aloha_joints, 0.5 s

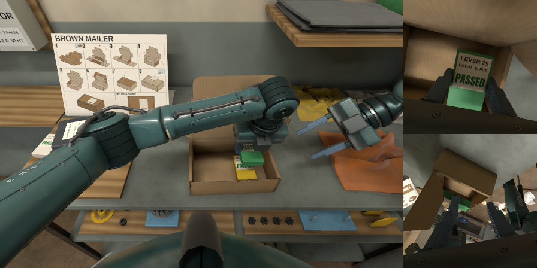R joints 44 69 -44 97 121 -78 67, 428 -267 154, -3 75 -67, -76 -45 -47, 56. L joints 71 -10 -78 76 53 -98 82, 449 -132 108, 25 1 -97, 4 -100 0, 56. Torso joints 404. Base. Head 0 46. Camera 110 0 514, 70 0 -72, 0 -100 0
[1.239, -0.171, -1.354, 1.330, 0.928, -1.715, 1.430, 0.50, 0.762, 1.198, -0.763, 1.693, 2.111, -1.368, 1.162, 0.51, 0.404, 0.000, 0.000, 0.000, 0.000, 0.799]

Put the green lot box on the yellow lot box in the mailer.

[1.158, -0.169, -1.413, 1.285, 0.862, -1.626, 1.422, 0.49, 0.762, 1.198, -0.763, 1.694, 2.111, -1.367, 1.163, 0.51, 0.405, 0.000, 0.000, 0.000, 0.002, 0.798]
